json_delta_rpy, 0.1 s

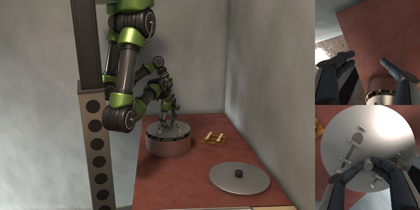R 250 -61 922, 0 1 -100, -89 -45 0, 14, tips 0 -16 145, 12 15 146, -12 15 146. L 313 248 964, -14 11 -98, 81 -56 -18, 58, tips 0 38 145, 12 -37 147, -12 -37 147. Base. Camera -135 -1310 1448, 24 92 -30, 96 -26 -3

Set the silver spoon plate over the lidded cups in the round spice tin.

{"right": {"grip": 0.00}, "left": {"grip": 0.47}}
